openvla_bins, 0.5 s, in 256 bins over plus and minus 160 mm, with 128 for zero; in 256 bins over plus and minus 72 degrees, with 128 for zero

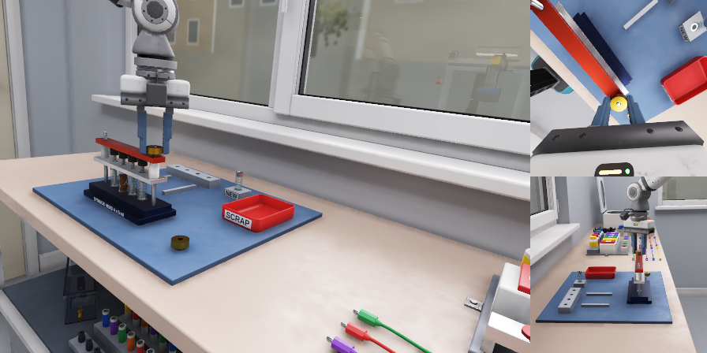R -201 -54 631, -10 96 26, 94 0 35, 29. Base. Camera 284, 10 -96 -26

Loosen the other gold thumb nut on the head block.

128 128 128 137 27 101 0 128 128 128
